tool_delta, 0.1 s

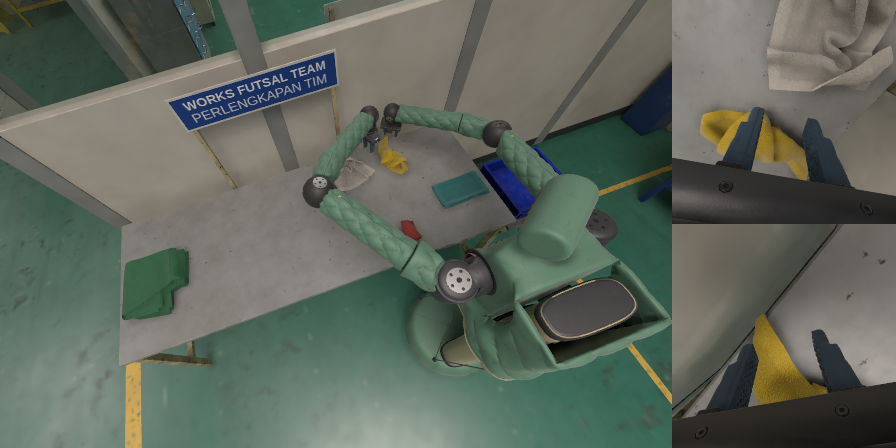R 200 1281 1250, 6 97 25, 95 2 -31, 52. L 62 1158 1041, 0 100 0, -63 0 77, 38. Base. Camera 2160, -8 88 46, 100 9 0

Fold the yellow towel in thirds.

R501483521499502490500 L501501501500500500500 B500500500
